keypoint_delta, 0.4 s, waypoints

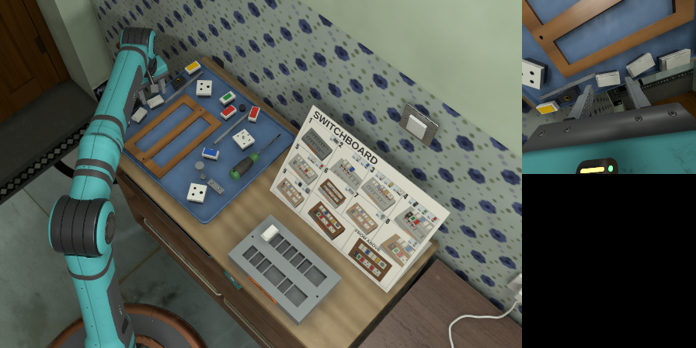R -316 1436 1036, 0 100 0, -81 0 -59, 56. Camera 1500, 0 88 47, 100 0 0

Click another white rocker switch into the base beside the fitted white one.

R503527500501501495497501501
